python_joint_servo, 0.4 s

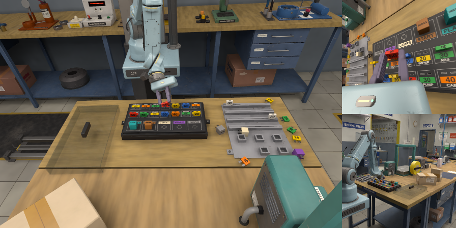R joints -23 40 -8 136 20 -65 -134, 561 127 964, 85 16 -51, -2 -94 -33, 26. Torso joints 585. Base. Camera 1229 185 1485, -75 -3 -66, 1 100 -5
arm.servo_j([-0.397, 0.706, -0.146, 2.372, 0.346, -1.127, -2.334])
arm.gripper.move(0.026)
torso.move(0.585)
base.move(0.000, 0.000, 0.000)

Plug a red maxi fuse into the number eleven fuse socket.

arm.servo_j([-0.556, 0.846, -0.183, 2.448, 0.798, -1.577, -2.356])
arm.gripper.move(0.016)
